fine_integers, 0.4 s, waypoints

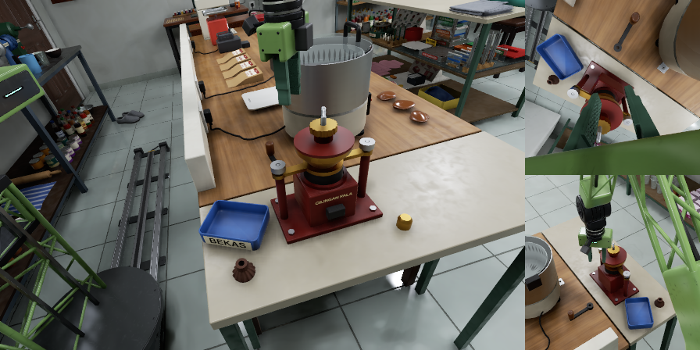R 812 36 234, 1 0 -100, 46 89 0, 40. Base. Camera 788 -480 461, -8 78 -62, 99 0 -13
81155,3601,23361,7481,30452,-41,3965,0,0,0

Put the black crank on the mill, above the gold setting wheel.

78643,7692,14720,14169,28047,-3,3970,-8,39,3
